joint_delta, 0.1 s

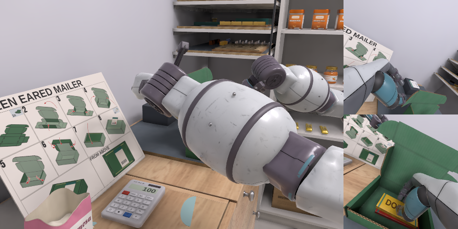R joints 47 21 -41 109 10 -82 51, 703 -16 62, 7 13 -99, 100 -5 7, 16, tips 22 43 151, 30 80 155, 6 79 153. L joints 55 40 -31 88 95 -42 29, 819 145 227, -2 -92 -38, -100 3 -1, 25, tips 21 -35 153, 30 -81 154, 6 -81 154. Torso joints 512. Base. Camera 466 859 422, 40 -86 -31, -90 -43 1

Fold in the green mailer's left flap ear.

R497500499495500506500509t499492502i500500500m500501501 L491506495530483511528501t500501500i500499500m500499500 B500500500
